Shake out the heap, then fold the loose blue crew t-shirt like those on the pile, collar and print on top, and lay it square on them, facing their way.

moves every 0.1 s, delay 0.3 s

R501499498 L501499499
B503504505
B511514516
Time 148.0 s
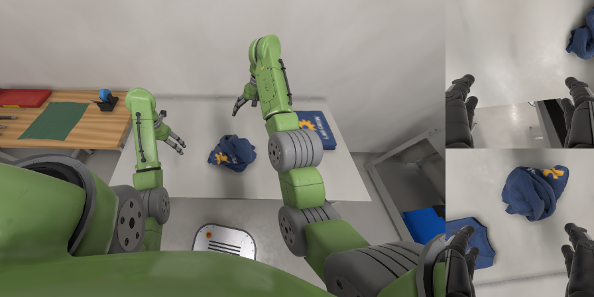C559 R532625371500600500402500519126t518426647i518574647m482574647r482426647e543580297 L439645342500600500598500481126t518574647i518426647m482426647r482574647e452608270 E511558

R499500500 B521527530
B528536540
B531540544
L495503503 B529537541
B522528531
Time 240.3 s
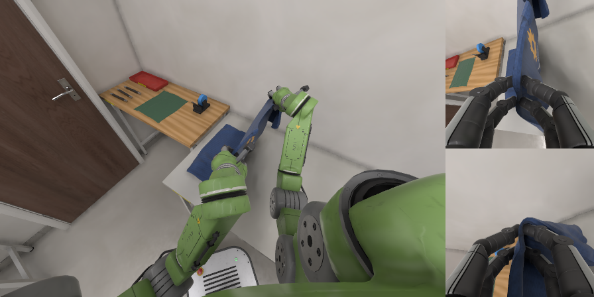C552 R561605406498545589558573464000t518498647i518510647m482505647r482494645e552624290 L507605322509564576575546453000t519507648i518492648m482491649r482507647e467627244 E485552

R497498500 L496499500 B497498500
R496498501 L495499501 B497497500
R494498502 L494499501 B496496500
R494499502 L494498501 B496496500
R494499503 L494499502 B495496500
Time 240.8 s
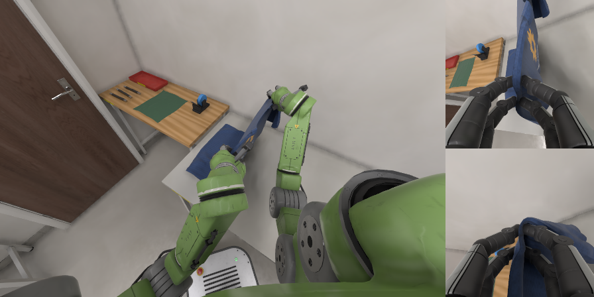C552 R560605407498545589558573464000t518498647i518510647m482505647r482494645e551624291 L506605323509564576576546453000t519507648i518492648m482491649r482507647e467627244 E485552

R493498503 L493499503500500499500 B495495500
R492498503 L491499503 B494495500
R492499504 L491498503 B493494500
R491499504 L491498503 B493494500
R491498504 L491498503 B493493500
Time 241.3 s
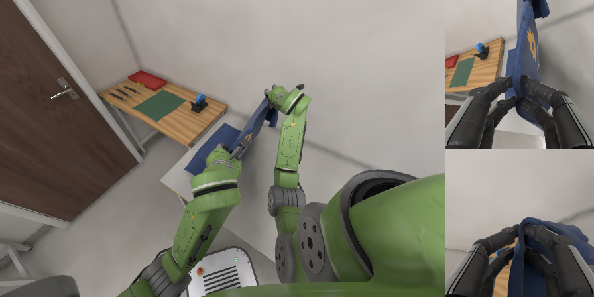C552 R557605409498545589558573464000t518498647i518510647m482505647r482494645e550623292 L503605325510564576576545453000t519507648i518492648m482491649r482507647e465627244 E485552

R491498505e498498503 L490499505e499503504 B492493500
R490499506 L489499505 B491493500
R489499506 L489499505 B491493500
R488498505 L488498505 B491492500
R488498506 L487499505 B491491500
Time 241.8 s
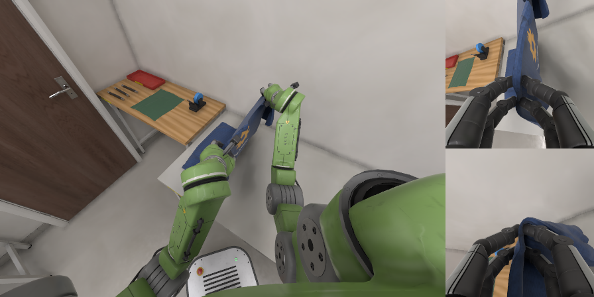C552 R552605412498545589558573464000t518498647i518510647m482505647r482494645e548622294 L499604328510564576576545453000t519507648i518492648m482491649r482507647e464627246 E485552

R488498507 L487498506 B490491500
R488499507 L488498507 B490491500
R487499507 L487498507 B489490500
R487498507 L486498506 B489490500
R487499507 L486498506 B489490500
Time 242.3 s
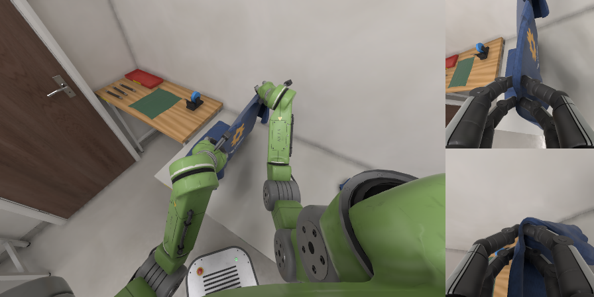C552 R546605415499545589558573464000t518498647i518510647m482505647r482494645e546621296 L493604331510564576576545453000t519507648i518492648m482491649r482507647e462627247 E485552

R486499507 L486498507 B488490500
R485498508 L485499508 B488489500
R486499508 L485499507 B488489500
R486498508 L485498507 B488489500
R486499509 L484498508 B487489500
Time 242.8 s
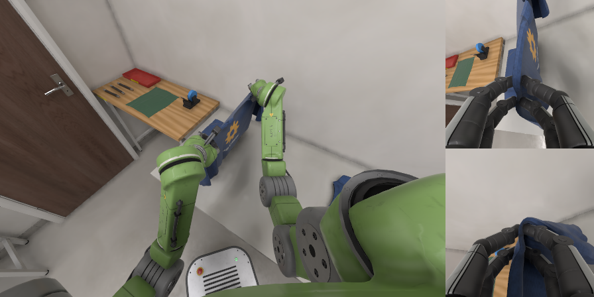C552 R540605419498545589558573464000t518498647i518510647m482505647r482494645e543619300 L487604335510564576576545453000t519507648i518492648m482491649r482507647e460627248 E485552

R485498508 L484498508 B487488500
R485499508 L484499508 B487488500
R485499509 L484499508 B487488500
R485499509 L483499509 B487488500
R485499509 L483498509 B486488501
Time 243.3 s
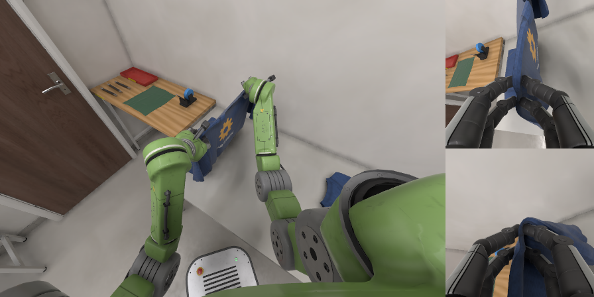C552 R532604425498545589558573464000t518498647i518510647m482505647r482494645e540617304 L479604341510564576576545453000t519507648i518492648m482491649r482507647e458627250 E485552

R485499509 L484498509 B486488501
R485499508 L484498508 B486488500
R485498508 L483498508 B487488499
R485499509 L483499508 B487488500
R484499510 L483499509 B487488500
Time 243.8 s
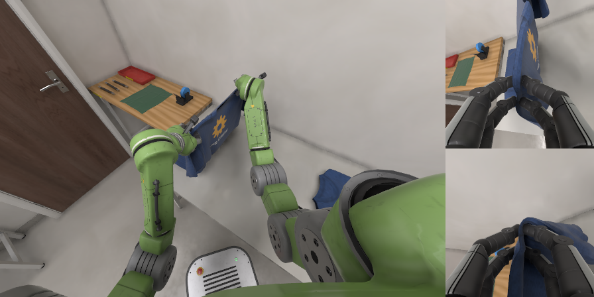C552 R524604430499545589558573464000t518498647i518510647m482505647r482494645e536614308 L471604346510564576576545453000t519507648i518492648m482491649r482507647e456626253 E485552

R484499510 L483498509 B486488500
R485499509 L483498508 B486488500
R486498508 L484498507 B487488500
R485498507 L484498508 B487488500
R485499508 L484499509 B487489500
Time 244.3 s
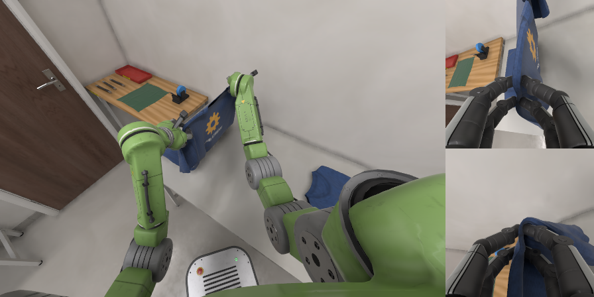C552 R516604435499545589558573464000t518498647i518510647m482505647r482494645e532610312 L463605351510564576576545452000t519507648i518492648m482491649r482507647e453625256 E485552

R486500509 L484499509 B487489500
R486498509 L484498508 B487489500
R486499508 L484498507 B487488500
R487498508 L484498507 B488489500
R487499507 L485499507 B488489500
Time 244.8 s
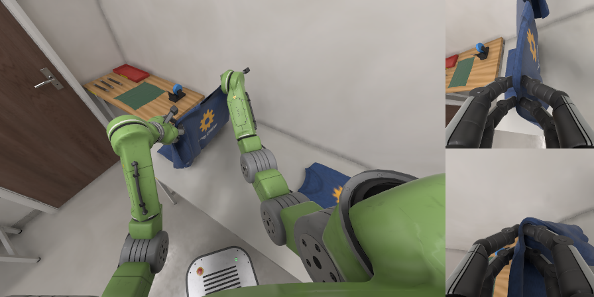C552 R508604440499545589558573464000t518498647i518510647m482505647r482494645e528606316 L455604356510564576576545453000t519507648i518492648m482491649r482507647e450624260 E485552

R487499508 L486499507 B488490500
R487500508 L485498507 B489490500
R488498507 L486498507 B489490500
R488499506 L486499507 B489490500
R489499506 L487498506 B489490500
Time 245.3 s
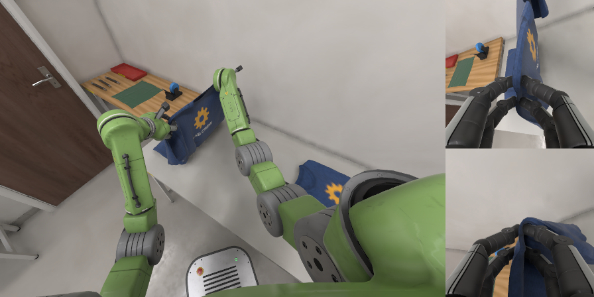C552 R501604445499545589558573464000t518498647i518510647m482505647r482494645e524601319 L448604361510564576576545453000t519507648i518492648m482491649r482507647e447623263 E485552

R490498506 L487498505 B490491500
R490499506 L488498505 B490491500
R490499506 L488499505 B491492500
R490499506 L488499505 B491492501
R490499505 L489498505 B492492500
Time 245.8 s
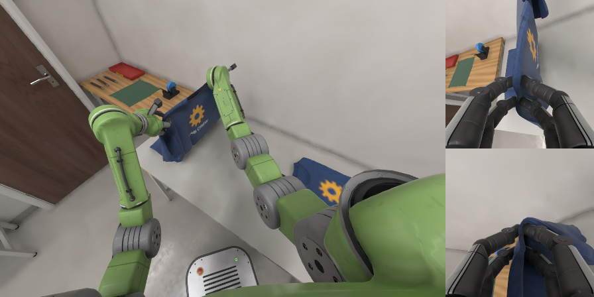C552 R495604449499545589558573464000t518498647i518510647m482505647r482494645e521596322 L442604365510564576576545453000t519507648i518492648m482491649r482507647e444621266 E485552

R491499504 L489498504 B492493500
R493499504 L490498504 B492493500
R493499504 L491498504 B493494500
R494498503 L492498503 B494494500
R494499503 L492498503 B494495500
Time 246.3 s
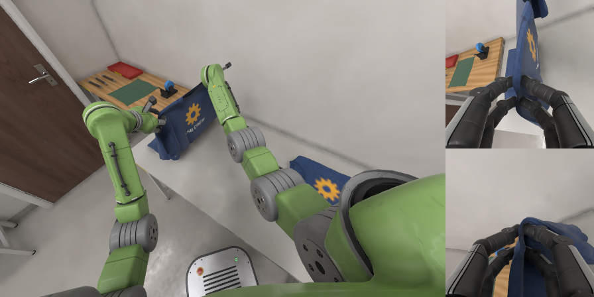C552 R490605452499545589558573464000t518498647i518510647m482505647r482494645e518591325 L437604368510564576576545453000t519507648i518492648m482491649r482507647e442620268 E485552

R494499503 L492499503 B494495500
R495499502 L493498502 B495495500
R496499501 L494498501 B495496500
R497498502 L495498501 B496496500
R498499501 L495498500 B496497500
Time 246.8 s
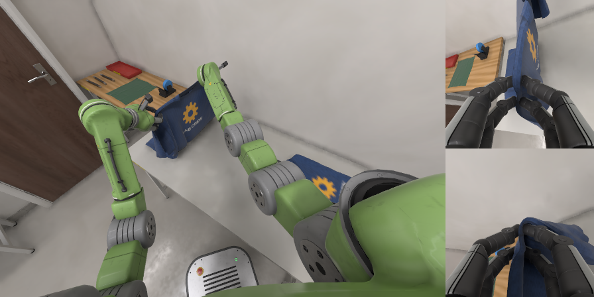C552 R486605454499545589558573464000t518498647i518510647m482505647r482494645e516587327 L433605370510564576576545453000t519507648i518492648m482491649r482507647e441619270 E485552

R498498500 L495498500 B497497500
R498500500 L496498500 B498498500
L497498500 B499498500
R500499500 L497499500
R501500499 B499500500
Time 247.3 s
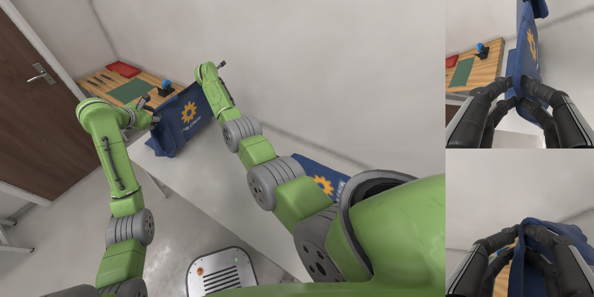C552 R484604456498545589558573464000t518498647i518510647m482505647r482494645e515584328 L431604372510564576576545453000t519507648i518492648m482491649r482507647e440618271 E485552

hold
hold
hold
hold
hold
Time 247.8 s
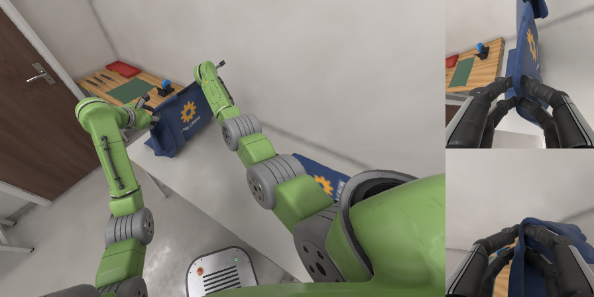C552 R484604456498545589558573464000t518498647i518510647m482505647r482494645e515583328 L431604372510564576576545453000t519507648i518492648m482491649r482507647e439618271 E485552

R501499498500500500500 L501499499
hold
hold
hold
hold
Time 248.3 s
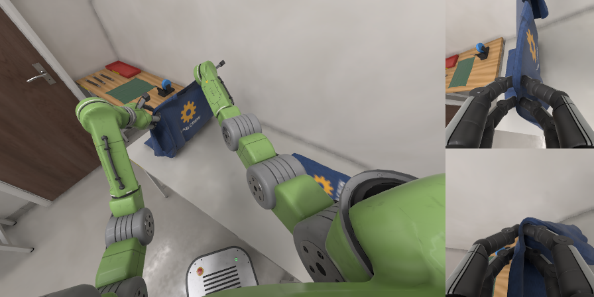C552 R483604456498545589558573464000t518498647i518510647m482505647r482494645e515583328 L432604372510564576576545453000t519507648i518492648m482491649r482507647e440618270 E485552

hold
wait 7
R507503495499500499500 L503503496499500500500
R512508492 L508507493498499500500
R517514489497499498500 L515513490498499501500
R521517487496499497500 L519516488497499501500
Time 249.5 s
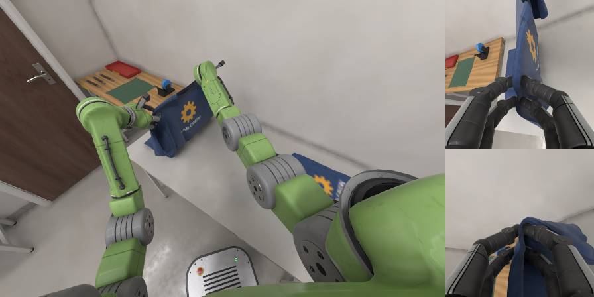C552 R484605455498546589558573464000t518498647i518510647m482505647r482494645e515584328 L432605372510564576576545452000t519507648i518492648m482491649r482507647e440619270 E485552

R523518487496499497500 L521518486496498501500
R523520487496499497500 L521519486496498501500
R522520487496498497500 L521519487497499501500
R521520486496498497500 L520519487497499501500
R522520487496499497500 L520520487496499500500
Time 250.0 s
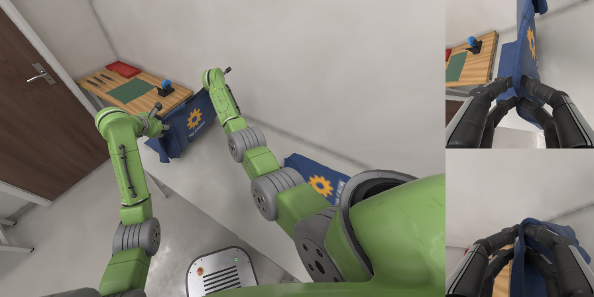C552 R493614450498551586562568461000t518498647i518510647m482505647r482494645e521595324 L441614366506569572576543452000t519507648i518492648m482491649r482507647e445623264 E485552

R522520487496499497500 L520520487496498500500
R521520487496499497500 L521520487496498501500
R521520487495499497500 L521520487496499501500
R521520487495498497500 L520520487496499501500
R521520487496498497500 L520520487496499501500
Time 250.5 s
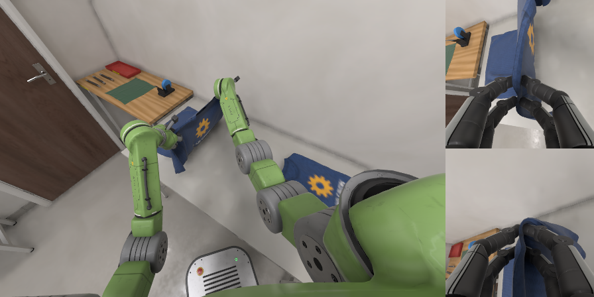C552 R503624444498557582566562458000t518498647i518510647m482505647r482494645e526602320 L451624361503573568577541452000t519507648i518492648m482491649r482507647e450627259 E485552

R521521486496499497500 L520520487497499501500
R521520487496499497500 L520520487497498500500
R521521487495499497500 L520520487496498500500
R520521487495498497500 L520520488496499501500
R520520487496498497500 L519521488496499501500
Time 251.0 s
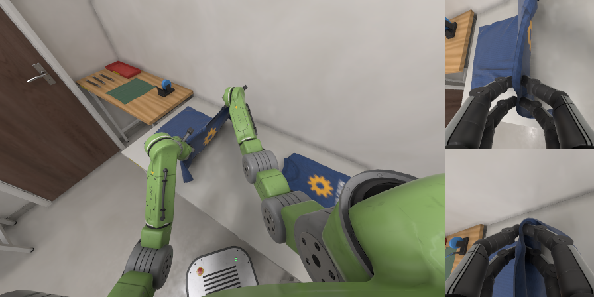C552 R514635438499563578570556455000t518498647i518510647m482505647r482494645e531609315 L461635354500577563577540451000t519507648i518492648m482491649r482507647e453630252 E485552

R520521487496499498500 L519521487496498501500
R520520488496499498500 L519521487496498501500
R519520488495499498500 L520521488495499501500
R519521488495499498500 L519521488495499500500
R519522488495499498500 L518521488495498501500e505504499
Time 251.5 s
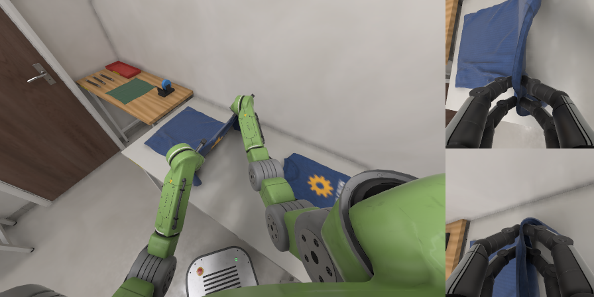C552 R524647431500569572574549453000t518498647i518510646m482505647r482494645e536615311 L472646348497582557579538451000t519507648i518492648m482491649r482507647e455632247 E485552

R518522489495498498500 L518522488495498501500e505504500
R518521489495498498500 L519521489494498501500e506502501
R519522488494499497500 L519521489494498501500e506500501
R519522488494499498500 L519522488494498501500e506501501
R518521488495499498500 L519522488495499500500e506501501
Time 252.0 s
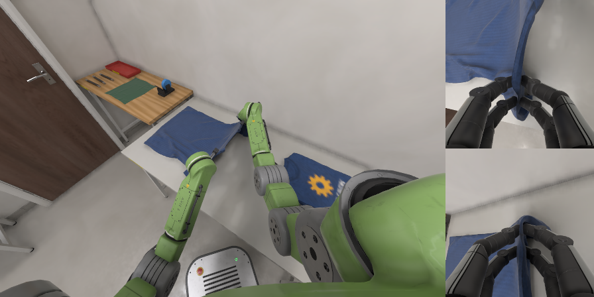C552 R535659425500576565577542451000t518498647i518510646m482505647r482494645e541619308 L483659342493587548579534450000t519507648i518492648m482491649r482507647e458633246 E485552

R519521488495499498500 L519521488495499500500e506501502
R519520488495498498500 L519520488495498501500e507500503
R520519488495498498500 L519520487494498501500e508500504
R520519488495499498500 L519520487494498501500e508499505
R520518487495499499500 L520519487494499500500e509499506
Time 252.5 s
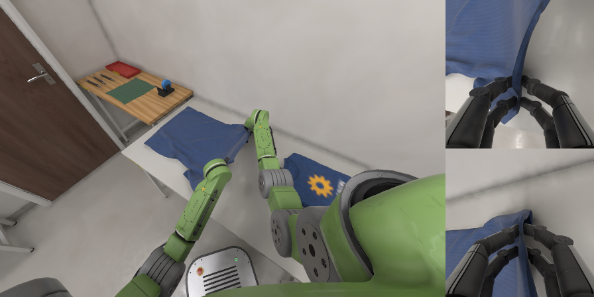C552 R544670420501581558579535450000t518498647i518510646m482505647r482494645e544621306 L492670337490591540580531449000t519506648i518492647m482491649r482507647e461634247 E485552

R520517487495499499500 L521519487494499500500e509499506
R521517487495499499500 L521518487494499500500
R521516487495499499500 L521517486494498500500
R521515486495499499500 L520516486494498500500
R517512488496499499500 L517513489496499500500
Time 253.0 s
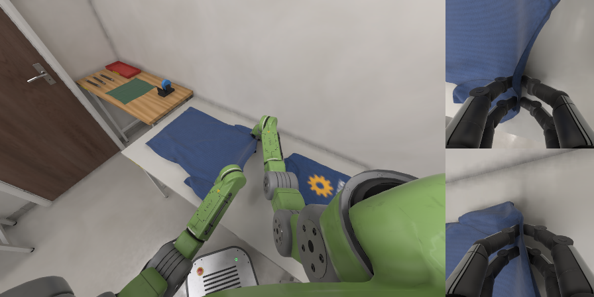C552 R556682413502587550581528449000t518498647i518510646m482505647r482494645e549623305 L504682330487595529581527449000t519506648i518492647m482491649r482507647e466633250 E485552

R513508491497500499500 L512509492497500500500
R506504495498500500500 L506505495
Ri500456468
hold
hold
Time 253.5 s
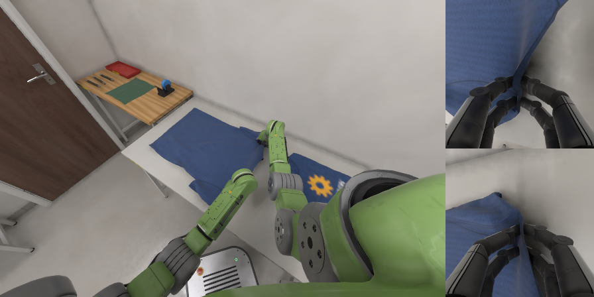C552 R564688408501590544582524448000t518498647i518510646m482505647r482494645e552623304 L511688325485596522582524448000t519506648i518492647m482491649r482507647e470632252 E485552

hold
hold
R498498499
hold
hold
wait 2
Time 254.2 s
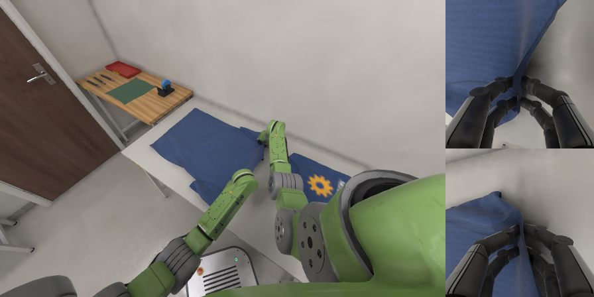C552 R564688408501590544582524448000t518498647i518510646m482505647r482494645e552623304 L512688325486597522582524448000t519506648i518492647m482491649r482507647e470632252 E485552

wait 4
Rt501528480i500460471m500460468r500537473 Lt500468479i500542469m500544467r500458469
Rt501508492i500480488m500481486r500517489 Lt500487490i500521486m500523484r500480486
Rt501482499i500509499m500513498r500487500 Lt500514498i500490498m500491497r500511498
Rt501472500i500523500m500527499r500474501 Lt500525498i500475499m500476498r500525499
Rt500471500i500528501m500529500r500470502 Lt500528500i500471501m500472500r500529501
Rt500484501i500518502m500520501r500481502 Lt500516501i500481501m500481501r500520501
Rt500496500i500506500m500507500r500493500 Lt500504500i500493500m500493500r500507500
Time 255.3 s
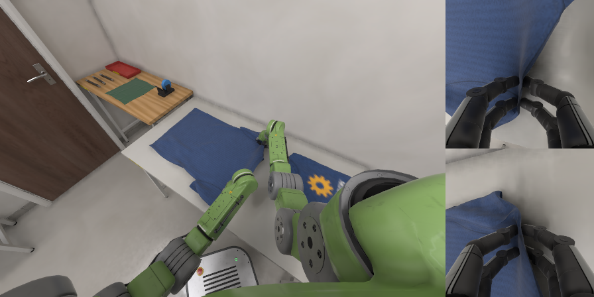C552 R564688408501590544582524448007t519488645i518511644m482510645r482490644e552623304 L512688325486597522582524448007t519513646i518490645m482489645r482510645e470632252 E485552

Rr500500501 Li500499500m500499500
Rm500499500r500501500 Li500501500m500501500r500499500
Lt500499500
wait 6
L498500499
L497500499
hold
hold
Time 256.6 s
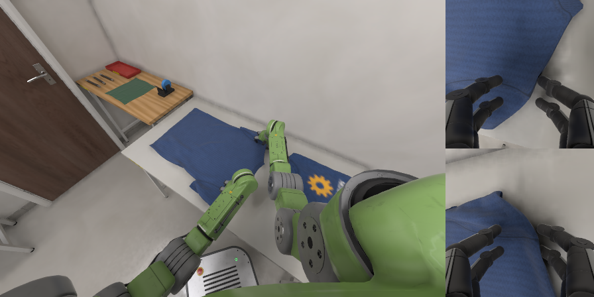C552 R564688408501590544582524448050t519467646i518533646m482533646r482467647e552623304 L512688325486597522582524448050t519533646i518467646m482467647r482533646e470632252 E485552

R506498496 L506498494
R513496492 L513497489
R517493487 L518493487
R516488485 L520488488
R511477486 L518478493
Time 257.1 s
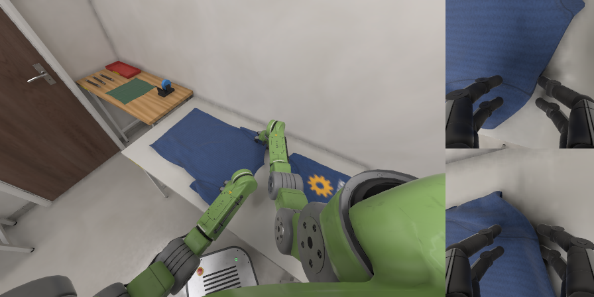C552 R566688407501590544582524448050t519467646i518533646m482533646r482467647e553624303 L513688324486597522582524448050t519533646i518467646m482467647r482533646e471632252 E485552

R506468487500500499500 L513470497
R503465487499499498500 L506468500499500498500
R502466487499497497500 L500469501499500497500
R501467486499495496500 L494470503500500496500
R500469485498495495500 L491470505500500496500
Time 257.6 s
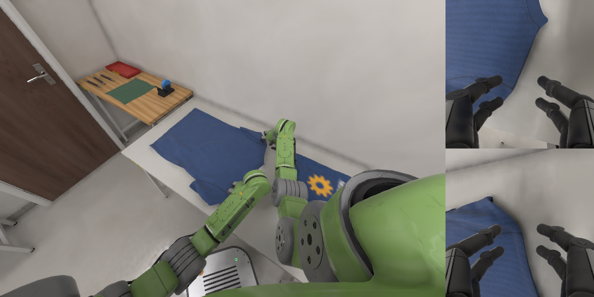C552 R572677401502590544582524448050t519467646i518533646m482533646r482467647e554624297 L521678321486597522582524448050t519533646i518467646m482467647r482533646e475628253 E485552

R499469484498495494500 L487472508499500496500
R498470483498494494500 L484472511499500495500e494494508
R497470482498494494500 L480472515499500495500e493496510
R497471482498495495500e498495496 L477473517500500496500e493493510
R497476485499496496500 L479478515500500497500
